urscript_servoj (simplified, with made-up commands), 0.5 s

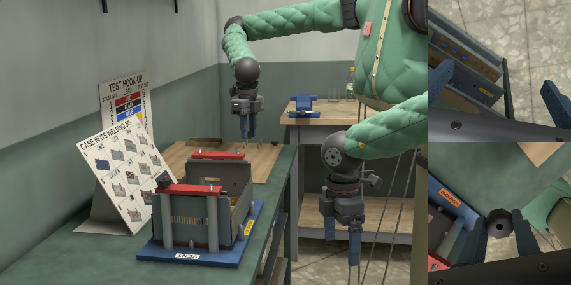R joints 81 55 -106 136 69 -78 -40, 495 -185 210, -1 0 -100, -83 -56 0, 31. L joints 84 83 -123 129 62 -61 53, 454 456 102, 0 0 -100, 0 100 0, 110. Torso joints 910. Base. Camera 871 1358 583, -16 -96 -24, -98 18 -4
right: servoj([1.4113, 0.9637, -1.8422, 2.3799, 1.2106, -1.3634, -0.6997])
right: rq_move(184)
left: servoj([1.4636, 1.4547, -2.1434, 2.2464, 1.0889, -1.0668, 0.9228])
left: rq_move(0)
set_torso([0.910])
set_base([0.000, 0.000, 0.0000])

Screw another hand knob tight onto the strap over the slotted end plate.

right: servoj([1.4628, 0.6751, -1.7712, 2.2289, 1.3298, -1.4069, -0.7442])
right: rq_move(207)
left: servoj([1.4647, 1.4564, -2.1428, 2.2508, 1.0869, -1.0694, 0.9255])
set_base([0.000, 0.000, 0.0003])
